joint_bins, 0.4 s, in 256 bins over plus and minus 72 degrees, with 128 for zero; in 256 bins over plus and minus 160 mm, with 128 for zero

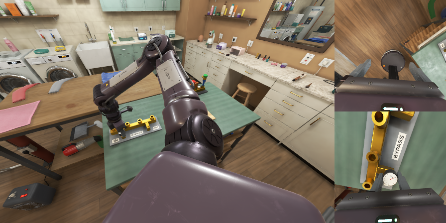R joints -55 127 31 101 -56 14 68, 471 -360 62, 0 0 -100, -89 45 0, 39. L joints 145 20 -123 97 -75 49 158, 470 100 334, 0 0 -100, 0 -100 0, 110. Torso joints 739. Base. Head -70 44. Camera 85 -79 614, 24 -68 -69, -94 -34 0

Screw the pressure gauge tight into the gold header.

127 127 130 128 127 127 187 66 128 128 128 128 128 128 128 255 129 128 128 128 128 128
